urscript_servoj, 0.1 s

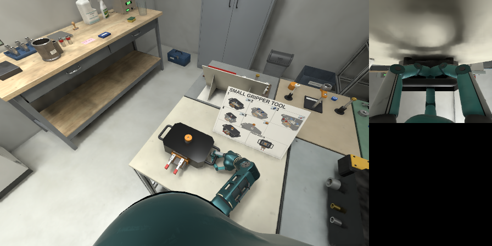R joints 59 15 73 40 -64 -161, 431 -243 39, 54 61 -58, -46 79 40, 0, tips 0 -8 137, 7 4 137, -8 4 137. Torso joints 736. Base. Head -12 52. Camera 104 -16 824, 60 -13 -79, -21 -98 0
servoj([1.0330, 0.2565, 1.2689, 0.7034, -1.1251, -2.8185])
rq_move(255)
set_thumb([0.000, -0.008, 0.137])
set_index([0.007, 0.004, 0.137])
set_middle([-0.008, 0.004, 0.137])
set_torso([0.736])
set_base([0.000, 0.000, 0.0000])
set_head([-0.2098, 0.9069])

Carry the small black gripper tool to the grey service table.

servoj([1.0209, 0.2482, 1.3311, 0.6879, -1.1638, -2.7667])
set_thumb([0.000, -0.004, 0.135])
set_index([0.003, 0.002, 0.135])
set_middle([-0.003, 0.001, 0.134])
set_base([0.000, 0.000, -0.0005])
set_head([-0.2126, 0.9090])
